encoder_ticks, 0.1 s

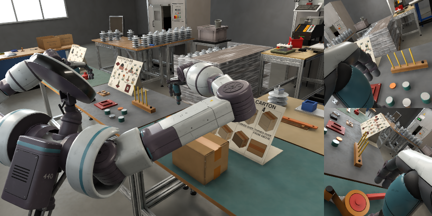R joints 154 50 -112 102 98 -38 10, 828 -133 239, 19 11 -98, 72 66 21, 70, tips 21 13 153, 33 103 155, 10 103 154. L joints 121 81 -59 115 77 -66 37, 714 421 322, 28 -14 -95, -96 0 -28, 70, tips 21 -12 153, 29 -103 154, 6 -103 154. Torso joints 290. Base. Camera -445 -708 796, 81 43 -41, 44 -89 -5
3804,2613,773,3206,3159,1610,2165,70,21,13,153,33,103,155,10,103,154,3430,2975,1379,3359,2925,1295,2473,70,21,-12,153,29,-103,154,6,-103,154,290,0,0,2048

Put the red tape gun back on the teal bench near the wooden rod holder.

3803,2629,793,3227,3127,1592,2218,70,21,13,153,33,104,155,9,103,154,3430,2974,1378,3356,2925,1294,2471,70,21,-13,154,29,-103,154,6,-103,154,289,0,0,2048
